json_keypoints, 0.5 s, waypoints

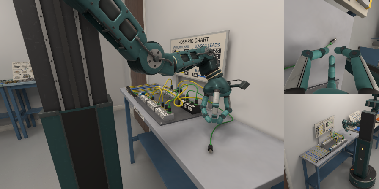R 74 453 973, 37 -37 -85, -33 -91 25, 19, tips 0 -17 152, 15 9 152, -16 9 152. Base. Camera 439 64 1230, -91 30 -30, 33 94 -6
{"arm": {"points": [30.4, 497.8, 1075.5, 80.7, 470.8, 968.2, 67.8, 435.7, 978.0], "thumb": [0.0, -17.2, 152.3], "index": [15.4, 8.9, 152.2], "middle": [-15.6, 9.0, 152.4]}, "base": [0.0, 0.0, 0.000]}

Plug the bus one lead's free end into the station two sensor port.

{"arm": {"points": [30.0, 494.5, 1040.7, 84.0, 464.4, 936.1, 71.9, 429.5, 947.0], "index": [14.9, 9.1, 152.1], "middle": [-15.4, 9.1, 152.3]}}
